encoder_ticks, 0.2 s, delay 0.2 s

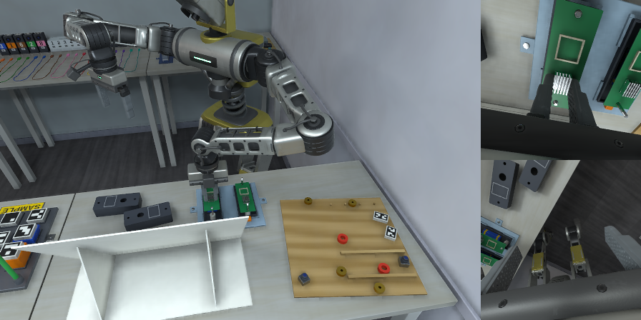R joints 109 33 -88 106 -71 97 -106, 391 -99 310, 0 0 -100, 0 -100 0, 110. L joints 76 57 -96 123 74 -79 -67, 345 205 77, 0 0 -100, -71 71 0, 20. Torso joints 435. Base. Camera 819 700 772, -61 -48 -63, -60 80 -2
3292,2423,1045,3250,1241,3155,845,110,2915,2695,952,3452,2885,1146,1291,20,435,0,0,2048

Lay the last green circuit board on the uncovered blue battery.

3292,2423,1045,3251,1241,3155,845,110,2884,2685,937,3431,2850,1174,1290,9,435,0,0,2048
